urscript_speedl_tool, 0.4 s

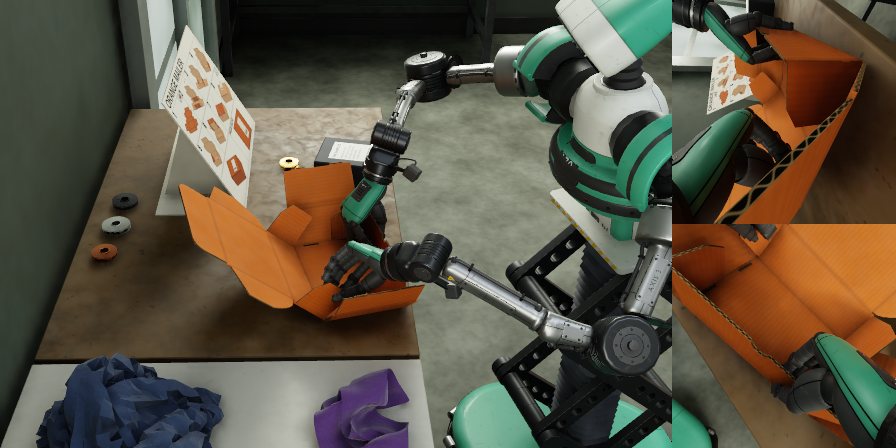R 80 988 1404, 28 96 4, -85 27 -45, 0, tips 17 39 124, 20 52 125, 4 50 123, -12 46 120, -28 50 109. L 10 950 1199, -71 70 -9, 17 4 -98, 0, tips 12 -39 124, 21 -51 126, 5 -51 124, -12 -50 122, -28 -49 109. Base. Camera 1011, 0 56 83, 100 -1 0

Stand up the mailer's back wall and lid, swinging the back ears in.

speedl(in_tool([0.000, 0.000, 0.000, 0.00, 0.00, 0.00]), a=5) # right
rq_move(255) # right
set_thumb([0.000, 0.000, 0.000]) # right
set_index([0.000, 0.000, 0.000]) # right
set_middle([0.000, 0.000, 0.000]) # right
set_ring([0.000, 0.000, 0.000]) # right
set_little([0.000, 0.000, 0.000]) # right
speedl(in_tool([0.074, -0.014, -0.004, -0.18, -0.02, -0.06]), a=5) # left
rq_move(255) # left
set_thumb([0.005, -0.001, -0.001]) # left
set_index([0.000, 0.000, 0.000]) # left
set_middle([0.000, 0.000, 0.000]) # left
set_ring([0.001, 0.003, -0.003]) # left
set_little([0.002, 0.002, -0.002]) # left
set_base([0.000, 0.000, 0.000])
